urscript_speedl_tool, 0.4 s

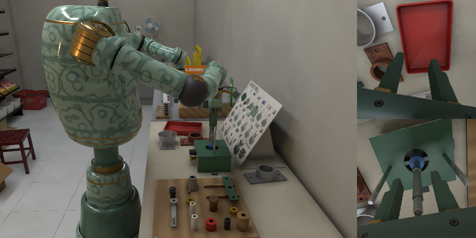R 137 442 1136, 0 100 0, 4 0 -100, 41. L 0 431 1464, 1 100 0, 45 0 89, 36. Base. Camera 1431, 0 34 94, 100 0 0

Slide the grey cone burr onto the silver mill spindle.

speedl(in_tool([-0.001, 0.001, -0.020, 0.00, 0.00, 0.00]), a=5) # right
rq_move(155) # right
speedl(in_tool([0.000, 0.000, 0.000, 0.00, 0.00, 0.00]), a=5) # left
rq_move(173) # left
set_base([0.000, 0.000, 0.000])
